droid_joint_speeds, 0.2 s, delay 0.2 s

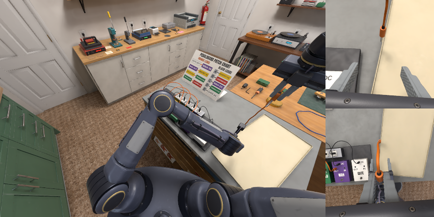R joints 2 0 6 71 -27 103 38, 377 -358 426, 10 -10 -99, -68 -74 0, 12. L joints -37 74 44 87 -108 52 86, 362 -342 106, 50 -50 -71, -71 -71 0, 75. Torso joints 578. Base. Camera 49 7 688, 64 8 -77, 12 -99 0

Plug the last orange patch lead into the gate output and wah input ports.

[0.00, 0.00, 0.00, 0.00, 0.00, 0.00, 0.00, 1.00, 0.00, 0.00, 0.00, 0.00, 0.00, 0.00, 0.00, 0.31, 0.000, 0.000, 0.000, 0.00]
